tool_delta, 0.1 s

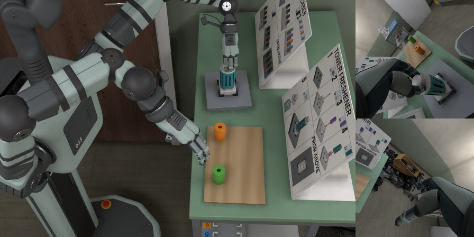R -37 877 624, 0 100 0, 87 0 -50, 81, tips 13 -10 103, 18 89 104, 3 90 105, -11 90 102. L 95 1160 1169, 0 100 1, -4 -1 100, 24, tips 12 -19 105, 18 -55 105, 4 -57 106, -11 -50 102. Base. Camera 2165, -5 78 63, 100 7 0

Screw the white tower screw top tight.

R500500500 L500500501500500509484t500479493i499512496m500510497r500500500 B500500500
